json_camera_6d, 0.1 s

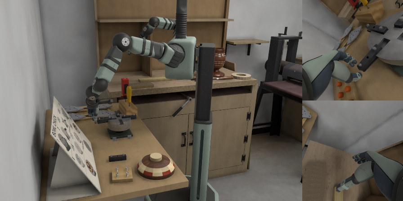R -118 -345 2072, -1 94 33, -94 -12 33, 81, tips 13 -10 103, 18 89 104, 3 90 105, -11 90 102. L -294 101 1466, 0 95 31, 31 29 -90, 28, tips 12 -19 104, 20 -60 105, 6 -60 106, -8 -34 56. Base. Camera 654, 1 -95 -32
{"right": {"position": [-0.118, -0.345, 2.072], "rotation": [-0.354, 0.307, -0.883, -0.935, -0.124, 0.332], "gripper": 0.081, "thumb": [0.013, -0.010, 0.103], "index": [0.018, 0.089, 0.104], "middle": [0.003, 0.090, 0.105], "ring": [-0.011, 0.090, 0.102]}, "left": {"position": [-0.294, 0.101, 1.466], "rotation": [0.951, -0.093, 0.296, 0.310, 0.291, -0.905], "gripper": 0.028, "thumb": [0.012, -0.019, 0.104], "index": [0.020, -0.060, 0.105], "middle": [0.006, -0.060, 0.106], "ring": [-0.008, -0.034, 0.056]}, "base": [0.000, 0.000, 0.000]}

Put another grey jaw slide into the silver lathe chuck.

{"right": {"position": [-0.118, -0.345, 2.073], "rotation": [-0.354, 0.306, -0.884, -0.935, -0.125, 0.332], "gripper": 0.081, "thumb": [0.013, -0.010, 0.103], "index": [0.018, 0.089, 0.104], "middle": [0.003, 0.090, 0.105], "ring": [-0.011, 0.090, 0.102]}, "left": {"position": [-0.291, 0.097, 1.478], "rotation": [0.950, -0.092, 0.298, 0.312, 0.292, -0.904], "gripper": 0.028, "thumb": [0.013, -0.019, 0.104], "index": [0.020, -0.059, 0.105], "middle": [0.006, -0.060, 0.105], "ring": [-0.008, -0.034, 0.055]}, "base": [0.000, 0.000, 0.000]}
